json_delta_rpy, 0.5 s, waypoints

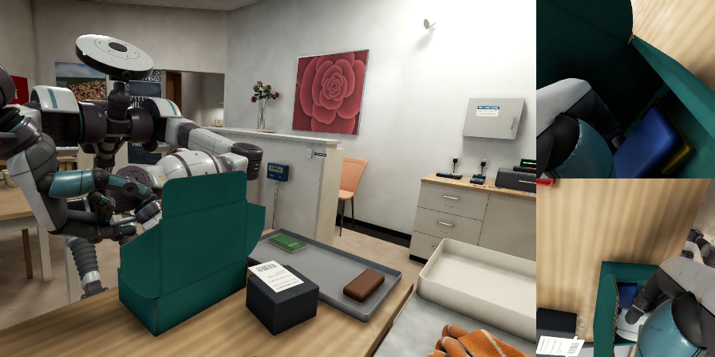R 812 -245 1077, 25 93 -28, -42 -16 -89, 37, tips 22 18 153, 21 98 154, 8 54 93. L 741 -89 860, 0 44 -90, -100 -2 -1, 31, tips 21 -23 153, 22 -92 155, 9 -56 79. Camera 1272 -435 1238, -64 74 -20, 74 67 7

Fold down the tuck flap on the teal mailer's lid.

{"right": {"position": {"x": 1.8, "y": 22.2, "z": -1.0}, "rotation": {"roll": -0.1, "pitch": -1.7, "yaw": 1.2}, "grip": 0.32, "thumb": {"thumb_x": 0.0, "thumb_y": -0.1, "thumb_z": 0.0}, "index": {"index_x": 0.0, "index_y": 0.2, "index_z": 0.0}, "middle": {"middle_x": 0.0, "middle_y": 0.0, "middle_z": 0.1}}, "left": {"position": {"x": -0.3, "y": 0.3, "z": -2.7}, "rotation": {"roll": 0.0, "pitch": 0.1, "yaw": -0.1}, "grip": 0.14, "thumb": {"thumb_x": 1.9, "thumb_y": -17.0, "thumb_z": -2.1}, "index": {"index_x": 2.1, "index_y": 18.1, "index_z": -3.3}, "middle": {"middle_x": 0.0, "middle_y": -0.1, "middle_z": 0.0}}}
